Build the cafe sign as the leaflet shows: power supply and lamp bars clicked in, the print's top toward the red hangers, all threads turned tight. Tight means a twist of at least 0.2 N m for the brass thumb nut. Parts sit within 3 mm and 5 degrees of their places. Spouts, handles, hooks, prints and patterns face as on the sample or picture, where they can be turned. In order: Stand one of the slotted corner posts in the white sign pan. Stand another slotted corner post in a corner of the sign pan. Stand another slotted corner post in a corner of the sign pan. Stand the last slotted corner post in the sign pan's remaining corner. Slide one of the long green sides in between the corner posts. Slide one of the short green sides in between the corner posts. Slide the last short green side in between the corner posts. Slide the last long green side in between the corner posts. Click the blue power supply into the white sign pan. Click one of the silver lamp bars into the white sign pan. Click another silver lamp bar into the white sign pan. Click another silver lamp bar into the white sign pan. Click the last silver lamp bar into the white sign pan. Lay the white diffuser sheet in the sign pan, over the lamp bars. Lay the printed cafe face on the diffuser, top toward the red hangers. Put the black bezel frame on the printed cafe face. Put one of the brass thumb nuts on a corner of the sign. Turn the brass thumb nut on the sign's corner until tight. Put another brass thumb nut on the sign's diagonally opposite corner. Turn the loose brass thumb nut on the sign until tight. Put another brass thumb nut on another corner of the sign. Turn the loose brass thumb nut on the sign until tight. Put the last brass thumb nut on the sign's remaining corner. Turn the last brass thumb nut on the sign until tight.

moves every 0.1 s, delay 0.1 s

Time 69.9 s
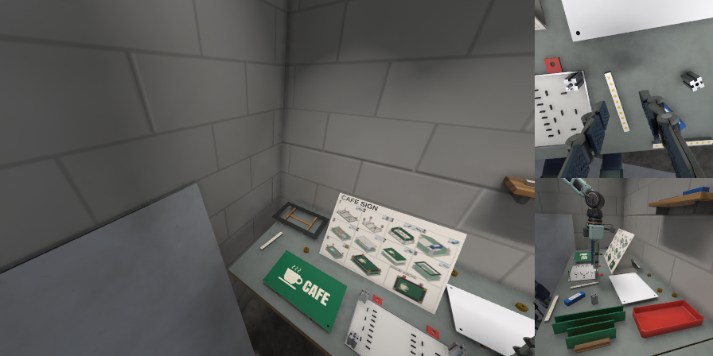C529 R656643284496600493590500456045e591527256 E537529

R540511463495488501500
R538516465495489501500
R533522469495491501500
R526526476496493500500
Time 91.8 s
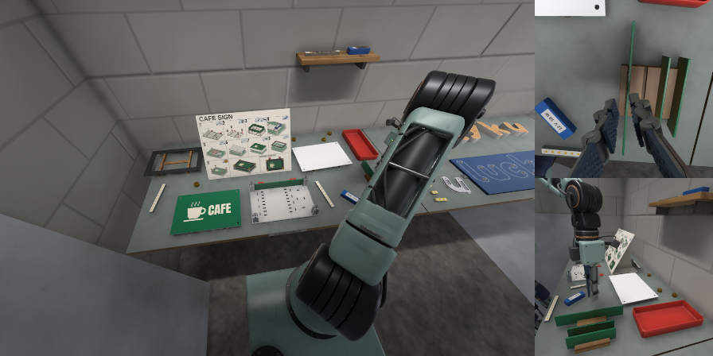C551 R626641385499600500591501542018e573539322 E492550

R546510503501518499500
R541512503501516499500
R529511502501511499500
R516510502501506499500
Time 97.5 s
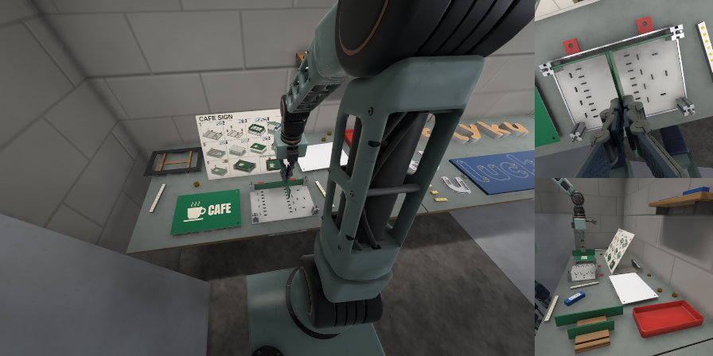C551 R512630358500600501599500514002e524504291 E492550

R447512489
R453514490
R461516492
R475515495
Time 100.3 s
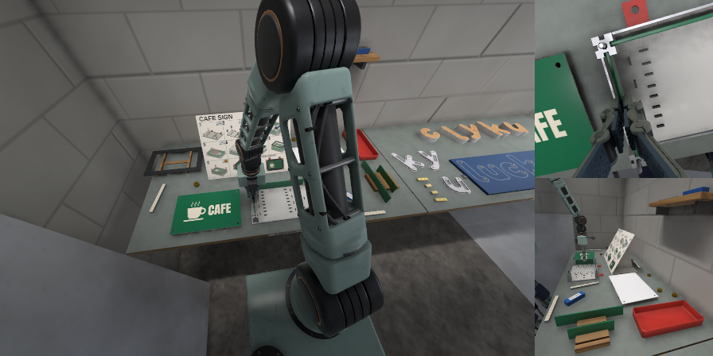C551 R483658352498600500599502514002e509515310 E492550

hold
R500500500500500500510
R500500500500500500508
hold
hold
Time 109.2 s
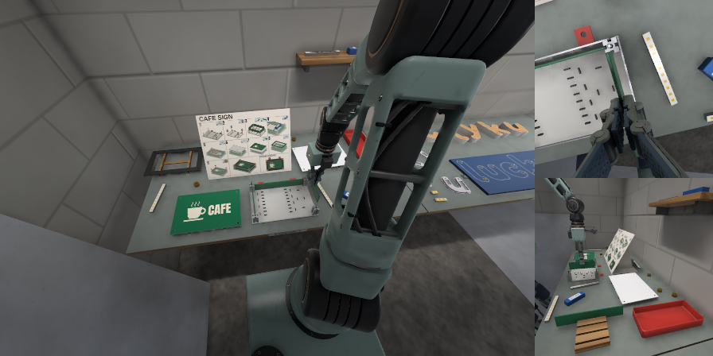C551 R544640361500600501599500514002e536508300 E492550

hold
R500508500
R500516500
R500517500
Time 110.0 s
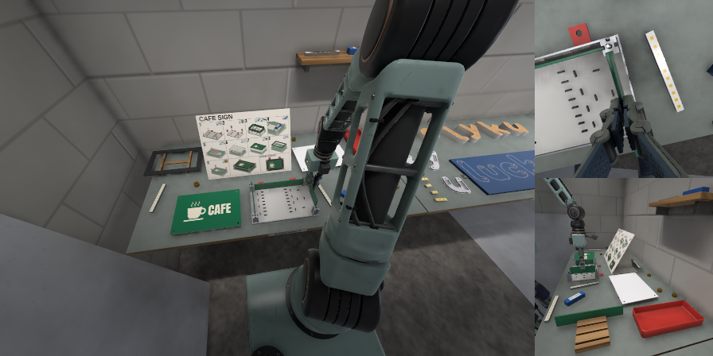C551 R544648361500600501599500514002e537511305 E492550

hold
hold
R500503500
R500507500
R500511500
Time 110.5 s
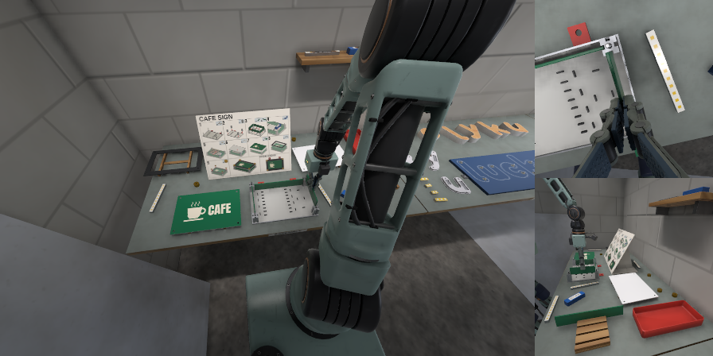C551 R544649361500600501599500514002e537511306 E492550

R500513501
R500515500
R501515500
R500512499
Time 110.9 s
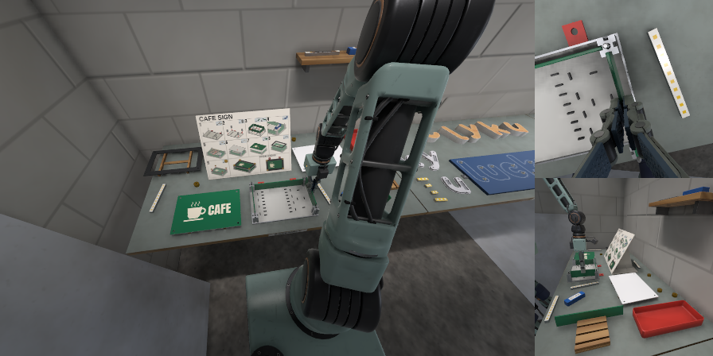C551 R544654361500600500599500514002e537514310 E492550

R500508500
R500504500
hold
hold
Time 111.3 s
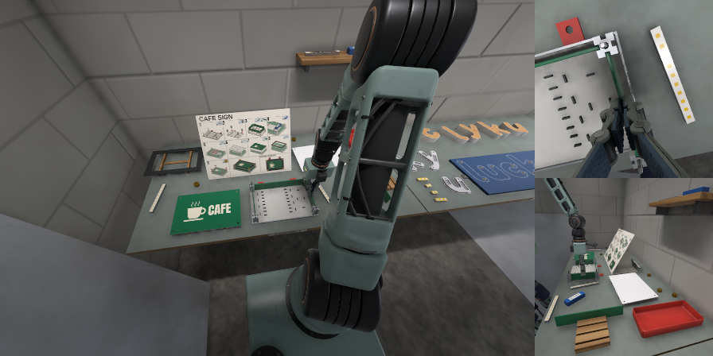C551 R545658361500600501599500514002e538516313 E492550

hold
R500500500500500500510
R500500500500500500508
hold
hold
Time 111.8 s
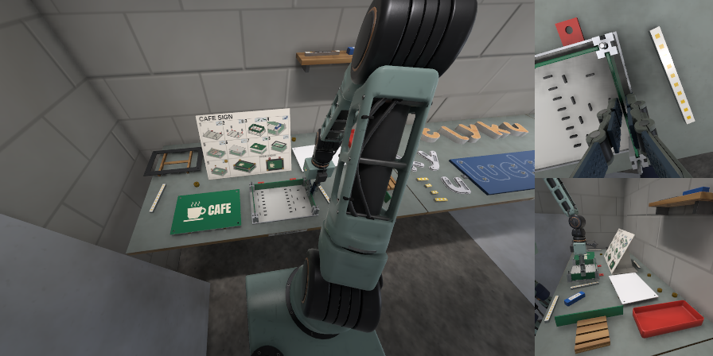C551 R545658361500600501599500514014e538516313 E492550

hold
hold
hold
R500493500
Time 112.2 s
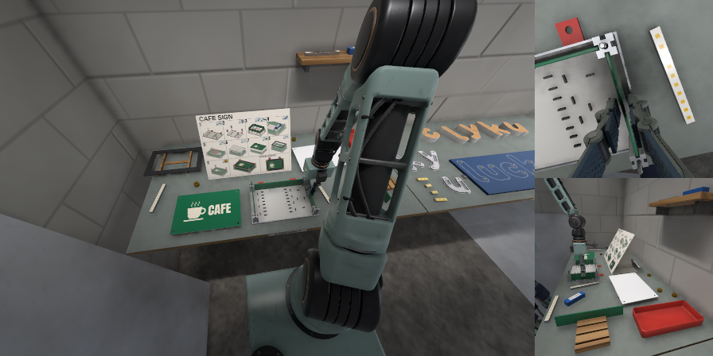C551 R545658361500600501599500514014e538516313 E492550

R501485500
R510478501
R522475503501500501504
R536477504503500501500
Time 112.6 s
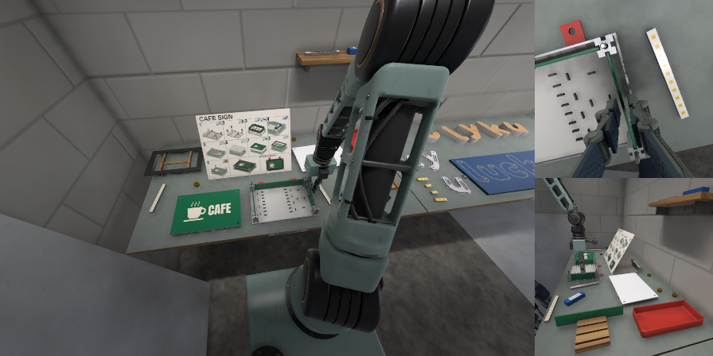C551 R546653362500600501599500514014e538513309 E492550

R545481504503500500500
R551485505503500500500
R553489506503500501500
R554492506504500501500
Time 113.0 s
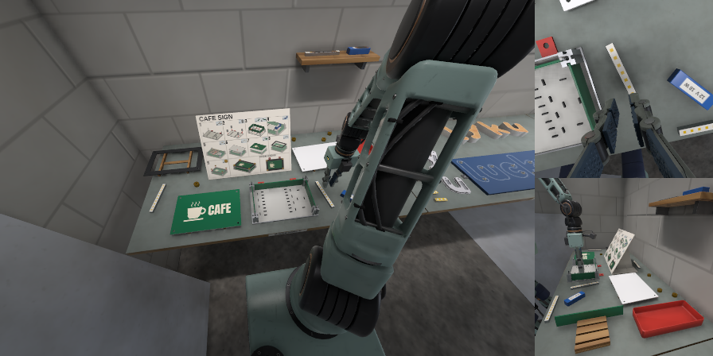C551 R564644364499600505599500514018e545511303 E492550

R553493506504500500500
R553494505504500500500
R553497505504500500500
R554499506504500500500
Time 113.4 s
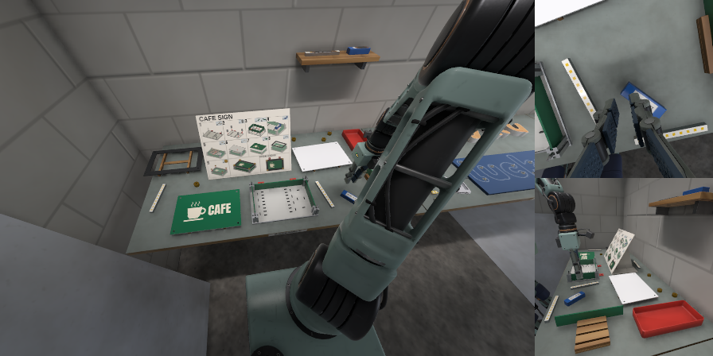C551 R587641366497599510599501515018e556514302 E492550

R553500506504500500500
R553502506504500500500
R552506505504500500500
R546511505504501499500
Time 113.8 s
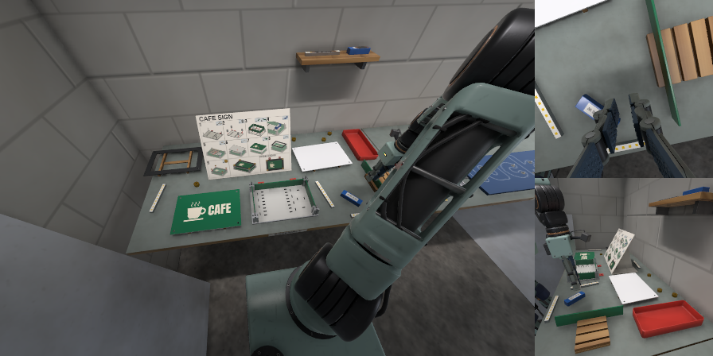C551 R610640369496599516599501515018e569520303 E492550

R537514504503501499500
R522515502
R509513501
R502507500
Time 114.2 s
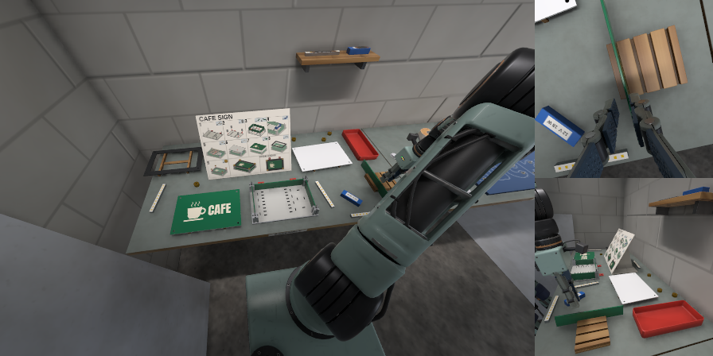C551 R626646371496598520599501514018e579528304 E492550

R500502500
hold
hold
R500506500
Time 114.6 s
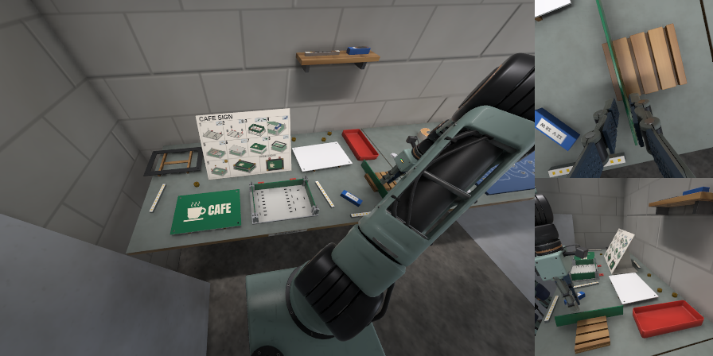C551 R627648371497598520599500514018e580529305 E492550

R500512500
R500516501
R500517501
R499516500
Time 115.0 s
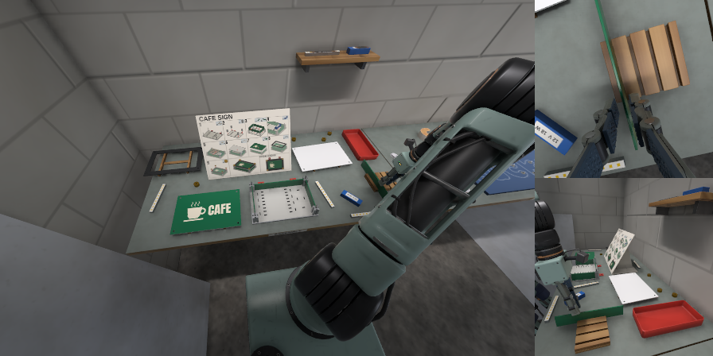C551 R627652371497598520599500514018e581531306 E492550

R500512500
R500507499
R500502500
hold
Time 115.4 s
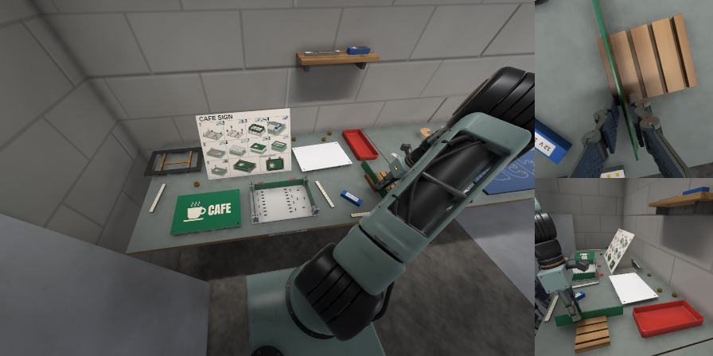C551 R627658371497598520599500514018e583534307 E492550

R500499500500500500482
hold
R500500500
hold
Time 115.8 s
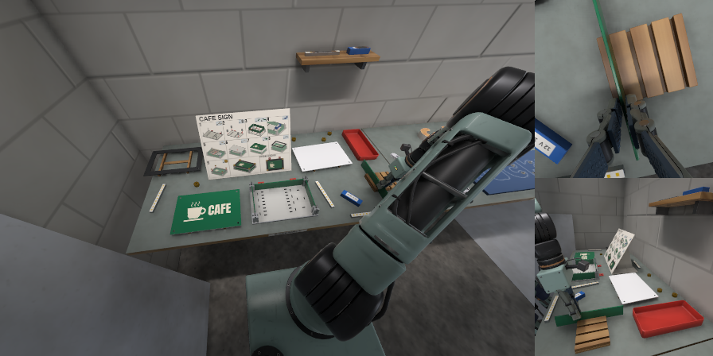C551 R627657371497598520599500514004e583534307 E492550

hold
hold
hold
hold
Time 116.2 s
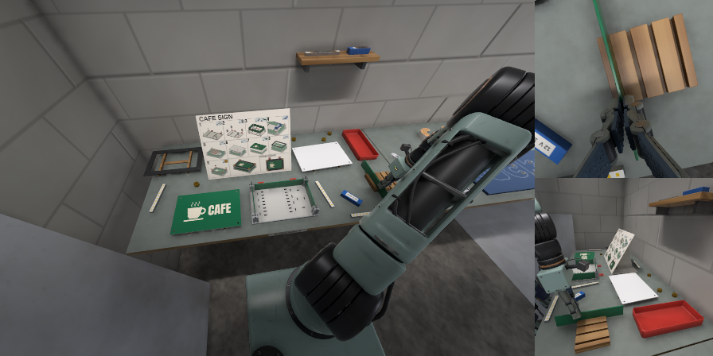C551 R627657371497598520599500514002e583534307 E492550

R500495500
R500490500
R500484500
R499480500500499500500
R491479497500495500500
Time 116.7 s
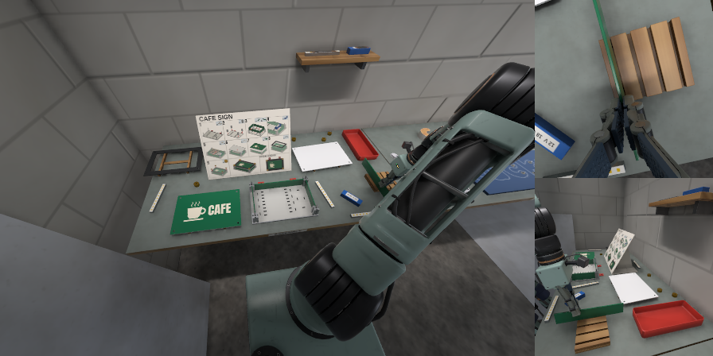C551 R627654371497598520599500514002e581532306 E492550

R481480494500491500500
R470482491500486500500
R462485488500482501500
R458488487500481501500
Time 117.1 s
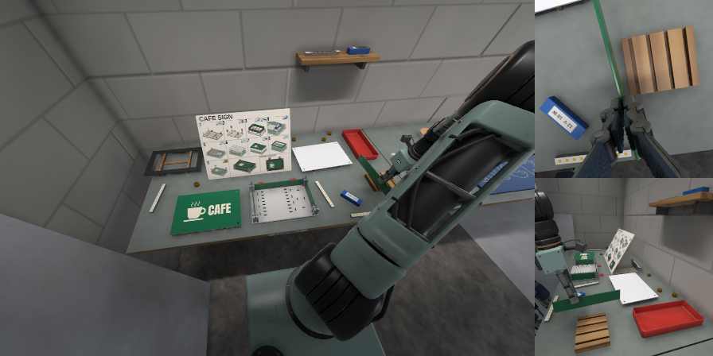C551 R619645368495598519596500527002e577525302 E492550

R457490486500480501500
R457492487499480501500
R457493487499480501500
R457493487500480501500
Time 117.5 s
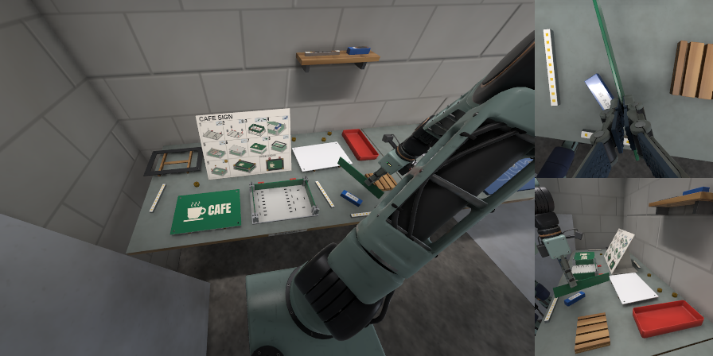C551 R601641362490598517584500554002e570517295 E492550

R457494486500480500500
R457495486500480500500
R457495487500481501500
R457495487499481501500
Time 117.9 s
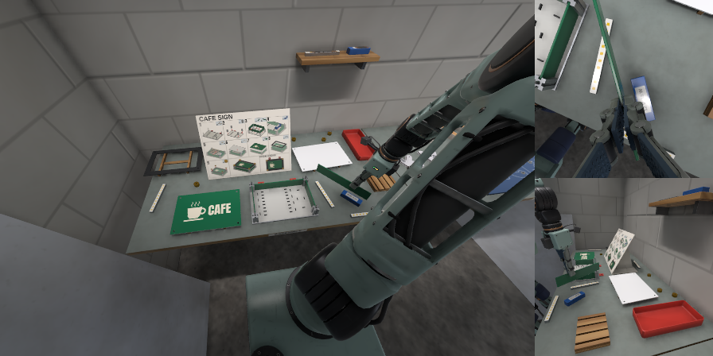C551 R582638356486598513565499576002e562511290 E492550

R458496487499480501500
R457497487500480501500
R457498486500480501500
R457498486500480500500
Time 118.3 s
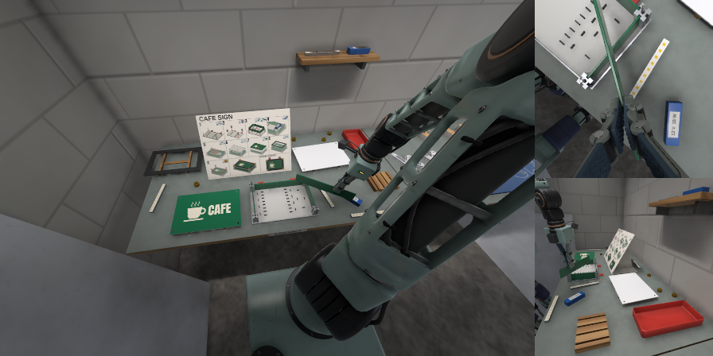C551 R564637350482598508540500592002e555507286 E492550

R457499487500480500500
R457500487500480500500
R458502487500481501500
R461504487499482501500
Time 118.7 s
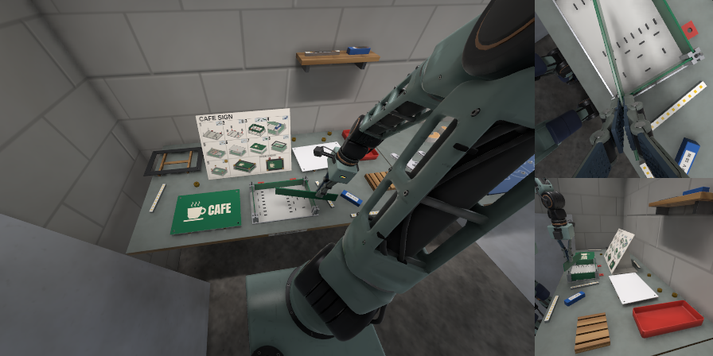C551 R545636344482598502511500599002e547504284 E492550

R466506489499484501500
R477508493500489501500
R487509496500494501500
R493506498
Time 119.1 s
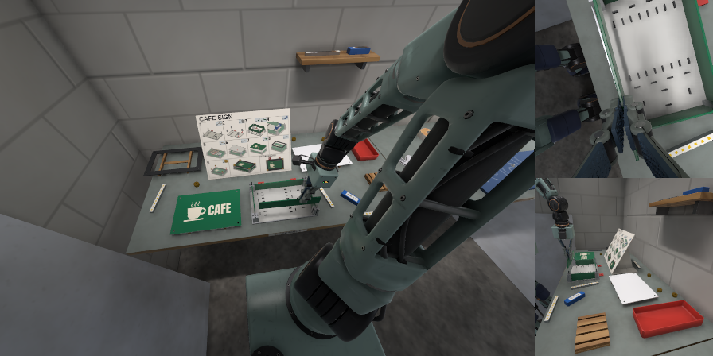C551 R531639340482598497488500599002e545503285 E492550

hold
hold
hold
hold
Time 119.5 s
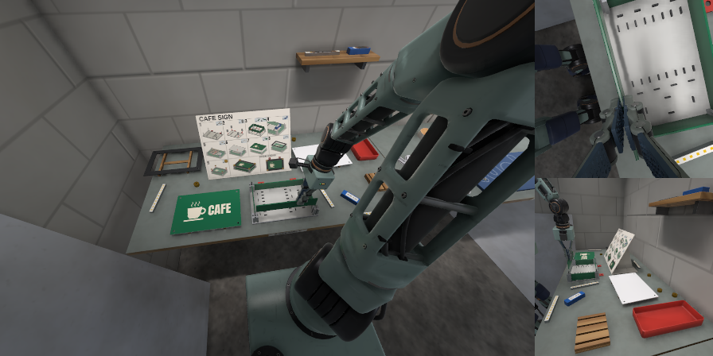C551 R529641339481598497486500599002e545504286 E492550

hold
R501508500
R501516499
R500517499
R500513500
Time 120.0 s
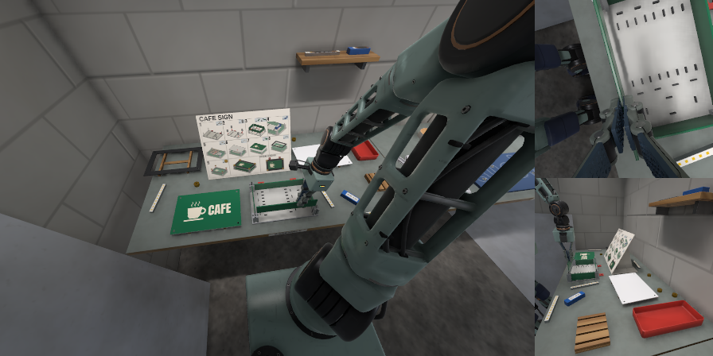C551 R529644339481598497486501599002e547505289 E492550

R500509500
R500506500
hold
hold
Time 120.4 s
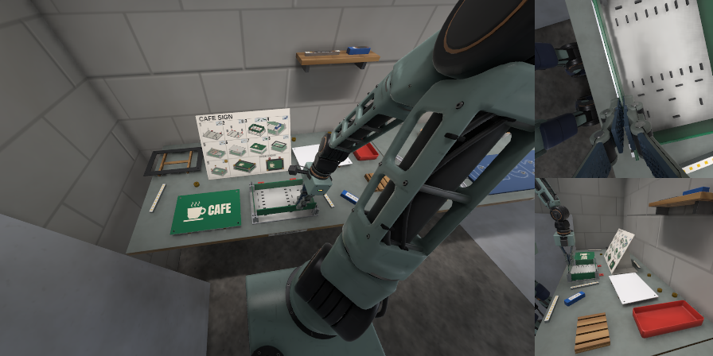C551 R529648339481598497486500599002e550507292 E492550

R500500500
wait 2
R500503500
R500506500
R500511500
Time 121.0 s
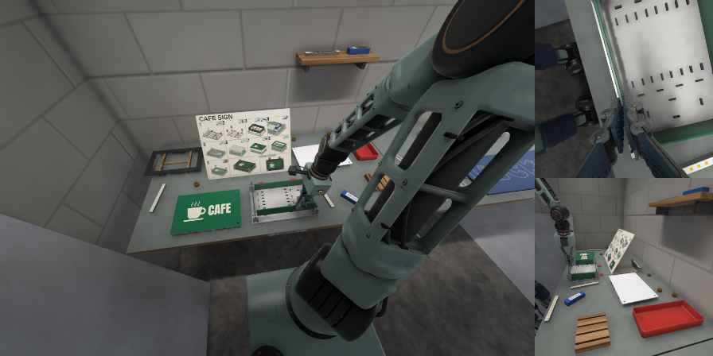C551 R529649339481598497486500599002e550508293 E492550

R500514500
R500515500
R500514500
R500512500
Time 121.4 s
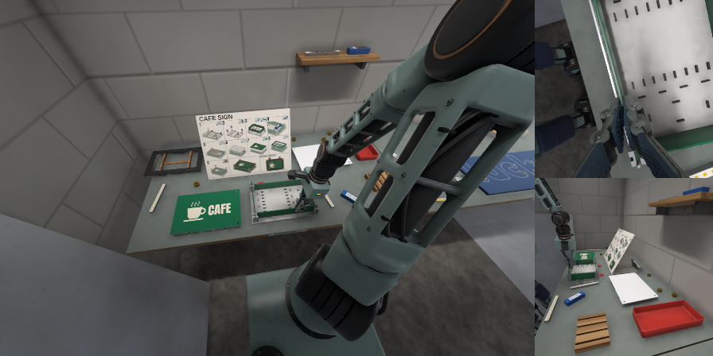C551 R530655339481598497486501599002e552510298 E492550

R500508500
R500504500
hold
hold
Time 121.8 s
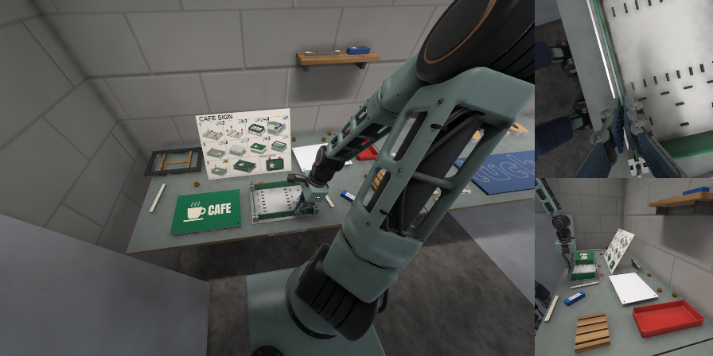C551 R530658339481598497486500599002e554512301 E492550

R500500500500500500510
R500500500500500500508
hold
hold
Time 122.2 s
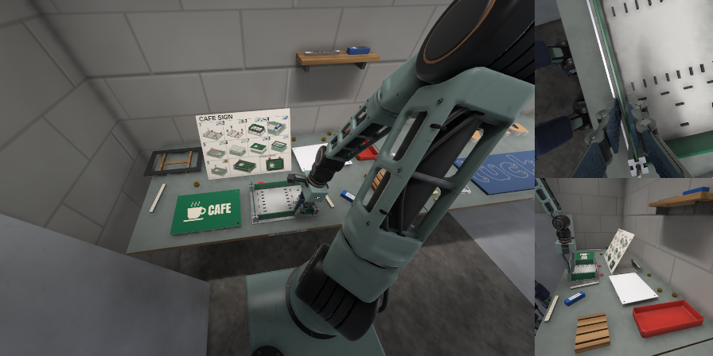C551 R530658339481598497486500599014e554512302 E492550

hold
hold
R501493500500500500530
R504486501500501499500
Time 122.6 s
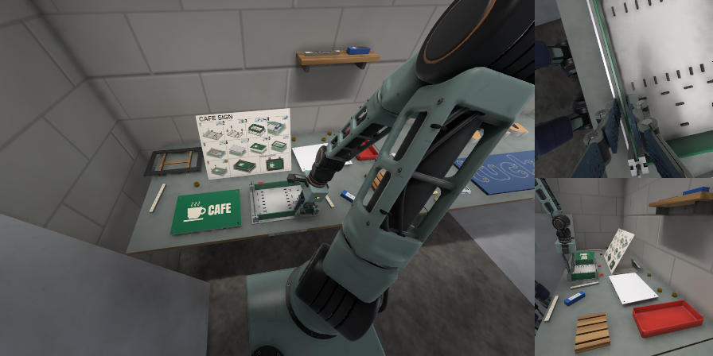C551 R530658339481598497486500599014e554512301 E492550

R514480504501505498500
R524477508500510498500
R535479512500514498500
R542485515500517497500
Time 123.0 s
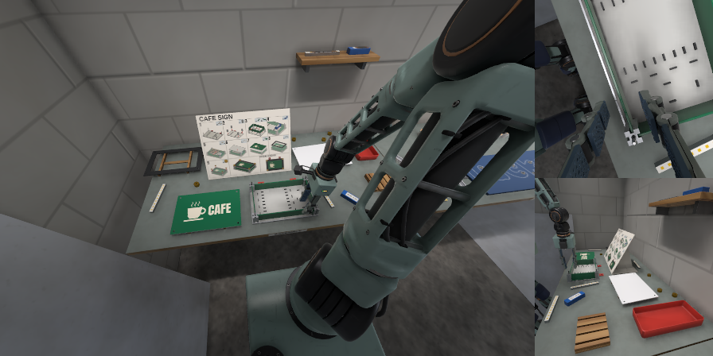C551 R537649342483599499496500600044e551508294 E492550

R544491515499518496500
R544494515499518496500
R544498514499518496500
R544501513499518495500
